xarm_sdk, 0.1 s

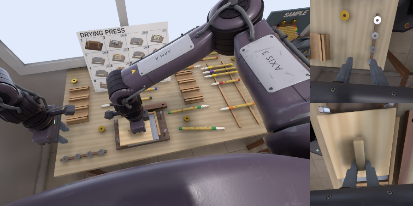R 368 -5 860, 0 -11 -99, 100 0 0, 15. L 361 271 932, -1 0 -100, -100 0 1, 35. Base. Head -12 59. Camera 120 -12 1457, 50 -10 -86, -20 -98 0
right.set_servo_cartesian([368.0, -4.5, 859.8, -179.9, 6.0, 89.9])
right.set_gripper_position(120)
left.set_servo_cartesian([360.7, 270.6, 932.3, 179.7, -0.1, -90.1])
left.set_gripper_position(267)
base.move(0.0, 0.0, 0.0)
head.move(-11.6, 59.0)

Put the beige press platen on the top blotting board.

right.set_servo_cartesian([370.0, -4.8, 863.1, -180.0, 6.0, 89.8])
right.set_gripper_position(3)
left.set_servo_cartesian([361.3, 270.6, 932.1, 179.7, -0.1, -90.1])
base.move(0.1, 0.0, 0.0)
head.move(-11.4, 58.8)
